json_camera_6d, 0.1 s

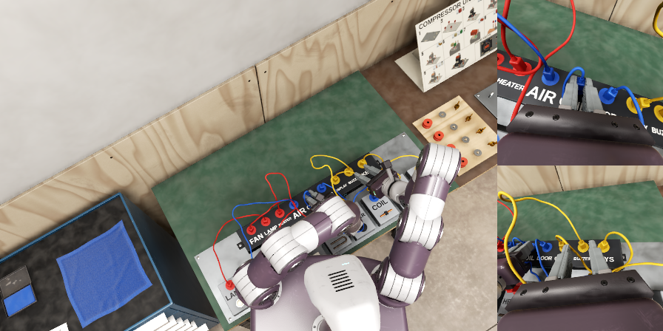R 395 25 1488, -46 -33 83, 76 -62 17, 34. L 220 111 1554, -46 -33 82, 76 -62 18, 15. Base. Camera 1554, -12 -39 -91
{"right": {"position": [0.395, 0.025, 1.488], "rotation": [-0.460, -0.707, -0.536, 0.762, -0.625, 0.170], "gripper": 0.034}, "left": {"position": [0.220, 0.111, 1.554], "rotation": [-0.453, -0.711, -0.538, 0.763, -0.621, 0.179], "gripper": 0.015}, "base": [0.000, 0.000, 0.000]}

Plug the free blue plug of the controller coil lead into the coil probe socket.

{"right": {"position": [0.391, 0.026, 1.519], "rotation": [-0.460, -0.707, -0.537, 0.763, -0.624, 0.169], "gripper": 0.034}, "left": {"position": [0.222, 0.111, 1.553], "rotation": [-0.456, -0.711, -0.535, 0.764, -0.621, 0.175], "gripper": 0.000}, "base": [0.000, 0.000, 0.000]}
